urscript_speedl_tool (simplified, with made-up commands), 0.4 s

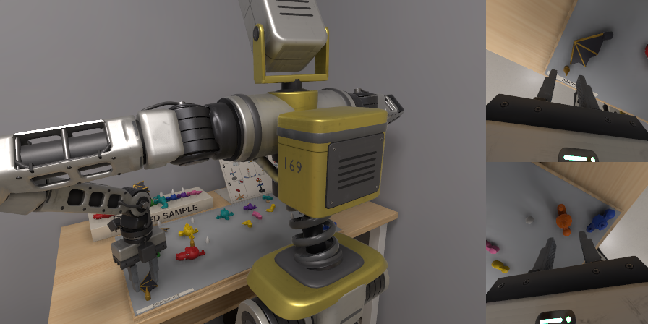R 216 447 895, -1 100 0, 93 0 -37, 42. L -257 451 566, 0 100 0, 70 0 72, 36. Base. Camera 516, -1 27 96, 100 4 0

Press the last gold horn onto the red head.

right: speedl(in_tool([0.000, 0.000, 0.000, 0.00, 0.00, 0.00]), a=5)
right: rq_move(157)
left: speedl(in_tool([0.001, 0.000, 0.072, 0.00, 0.00, 0.00]), a=5)
left: rq_move(184)
set_base([0.000, 0.000, 0.000])
